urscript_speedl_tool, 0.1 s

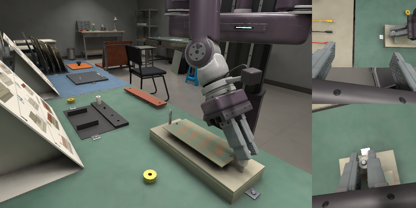R 186 236 315, 37 78 -50, -81 0 -59, 16. L 392 -27 261, -51 82 -28, -47 0 88, 94. Base. Camera 324, 1 39 92, 100 -2 0

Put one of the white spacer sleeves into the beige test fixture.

speedl(in_tool([-0.016, 0.000, 0.020, 0.00, 0.00, 0.00]), a=5) # right
rq_move(230) # right
speedl(in_tool([0.000, 0.000, 0.000, 0.00, 0.00, 0.00]), a=5) # left
rq_move(0) # left
set_base([0.000, 0.000, 0.00])
